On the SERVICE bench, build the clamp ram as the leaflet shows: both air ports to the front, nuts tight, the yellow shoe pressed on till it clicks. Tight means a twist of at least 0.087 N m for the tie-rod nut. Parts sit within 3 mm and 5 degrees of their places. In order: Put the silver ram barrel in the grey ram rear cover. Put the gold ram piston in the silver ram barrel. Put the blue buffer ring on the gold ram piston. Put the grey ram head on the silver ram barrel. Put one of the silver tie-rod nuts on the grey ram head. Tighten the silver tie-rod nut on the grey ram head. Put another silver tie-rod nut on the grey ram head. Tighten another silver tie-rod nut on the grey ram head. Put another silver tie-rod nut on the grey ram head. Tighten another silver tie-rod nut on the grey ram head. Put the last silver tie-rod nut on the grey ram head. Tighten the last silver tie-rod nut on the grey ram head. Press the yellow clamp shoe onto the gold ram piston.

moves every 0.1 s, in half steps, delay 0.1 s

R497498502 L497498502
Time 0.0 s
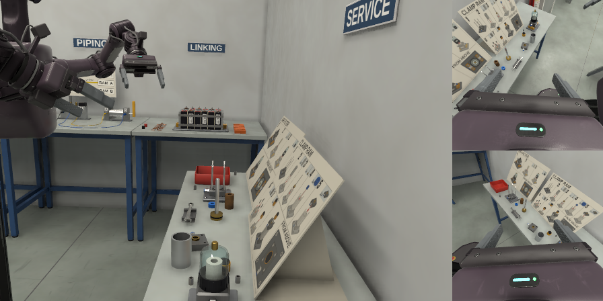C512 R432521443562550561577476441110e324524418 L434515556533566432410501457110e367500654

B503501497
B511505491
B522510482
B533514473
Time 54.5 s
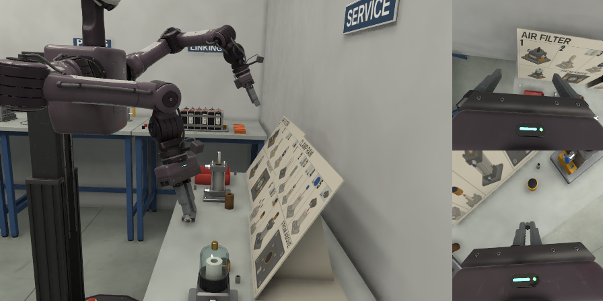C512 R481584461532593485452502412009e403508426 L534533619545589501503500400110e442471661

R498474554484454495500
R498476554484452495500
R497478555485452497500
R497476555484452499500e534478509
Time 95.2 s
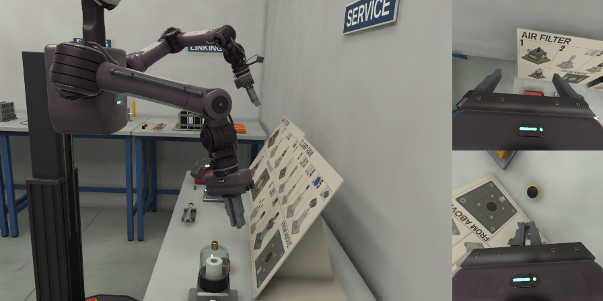C512 R511587453530594487417533545009e425500432 L534533619545589501503500400110e442471661

R500480556471428492500e501492502
R497482555470428493500
R497482555468430494500
R496484554468430497500e511502504
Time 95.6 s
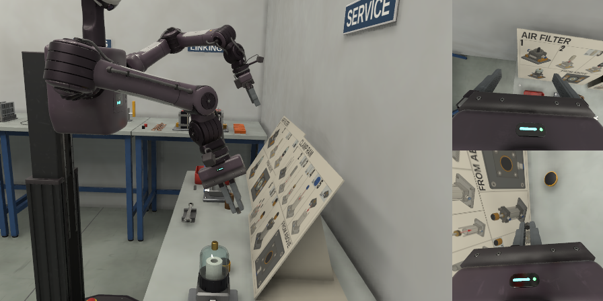C512 R511583465543589486410542487009e424498432 L534533619545589501503500400110e442471661

R496484554468428501500
R496486554468428504500
R496486554468428504500
R494486555466428505500
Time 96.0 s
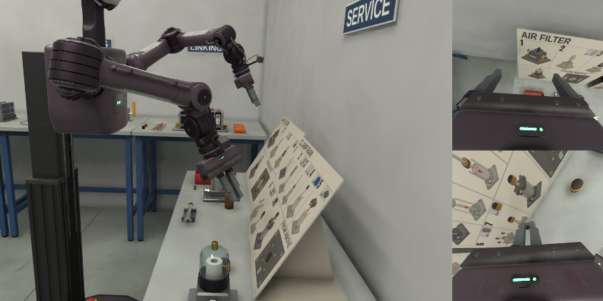C512 R511580477548587490433530432009e428497433 L534533619545589501503500400110e442471661

R494486555466428505500
R493486553468428504500e529476521
R493488553468428504500
R493488553467428503500
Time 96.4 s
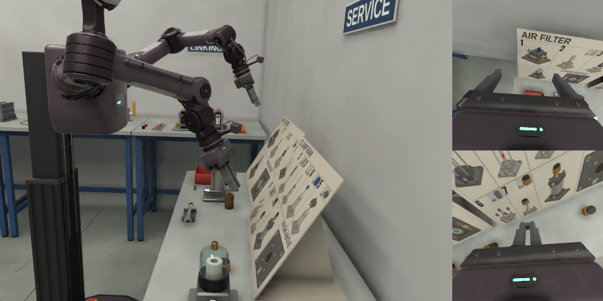C512 R510577489549587495480506402009e433493437 L534533619545589501503500400110e442471661

R494488555468428501500
R494488555468428501500
R494490555468428504500e534470535
R492490556469428506500
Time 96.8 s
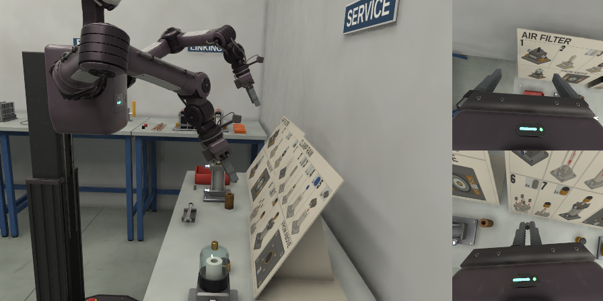C512 R509575501548588500535481408009e440488443 L534533619545589501503500400110e442471661

R491490557472426509500
R490492556471428512500
R490492556473428513500
R488492557474426515500
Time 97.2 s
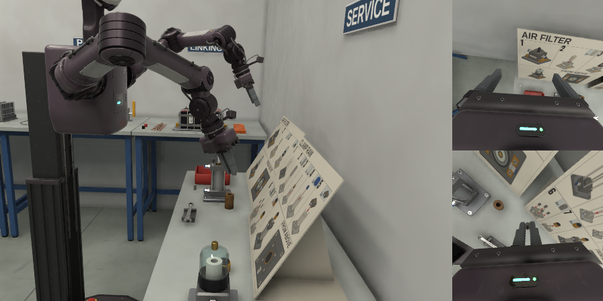C512 R508574514539592505579469447009e447482452 L534533619545589501503500400110e442471661

R486494558478426517500e537470565
R486494561479428519500e537470572
R486492561479428519500
R486494564483428521500
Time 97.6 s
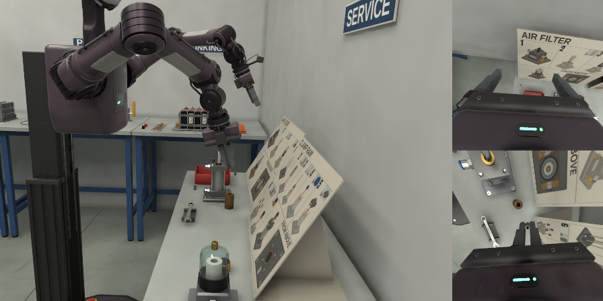C512 R506573527523597505597477504009e455476466 L534533619545589501503500400110e442471661

R485496567486428521500
R487498568487430520500
R488502567489438516500
R489506564493448510500
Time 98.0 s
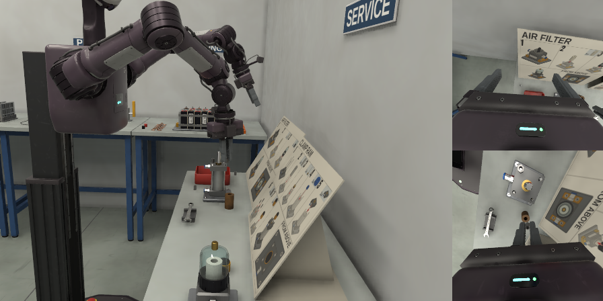C512 R504572542504600502583495556009e462473486 L534533619545589501503500400110e442471661

R492512546496462505500
R494516525500476503500
R496512508500488500500
hold
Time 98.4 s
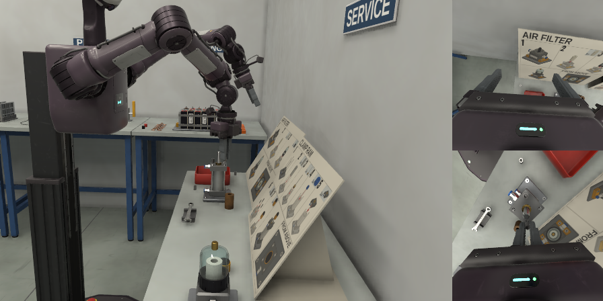C512 R503575552500600499566501575009e464474494 L534533619545589501503500400110e442471661

R498498497502500499500
hold
hold
hold
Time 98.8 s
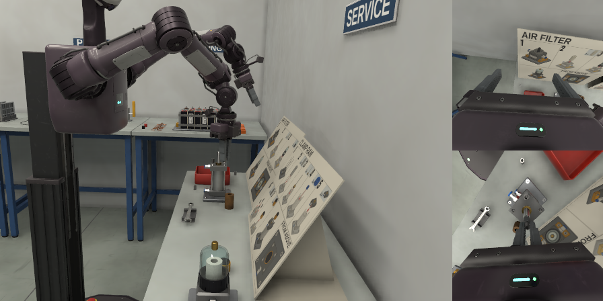C512 R503575552500600500565500576009e463474494 L534533619545589501503500400110e442471661

hold
R499500496
R498500494
hold
